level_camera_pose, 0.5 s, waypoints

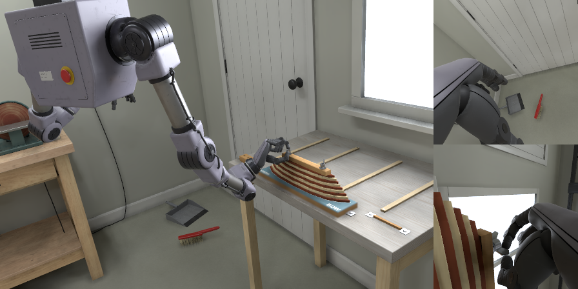R 204 529 1226, 98 3 -18, 13 -81 57, 1, tips 13 35 107, 22 57 109, 5 45 64, -12 42 56, -28 40 51. L -470 368 1593, 0 100 1, -51 1 -86, 96, tips 15 12 123, 26 -105 124, 5 -106 125, -16 -106 122, -39 -100 104. Base. Camera 661, -5 36 93, 99 13 0
R551632556598503482513419557001t500500500i500500500m500500500r500500500l500500500 L383592648500600501449501414096t500500500i500500500m500500500r500500500l500500500 B500500500

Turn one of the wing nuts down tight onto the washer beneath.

R548631557598503482513419557008t502495500i500505500m500499509r500498509l500498508
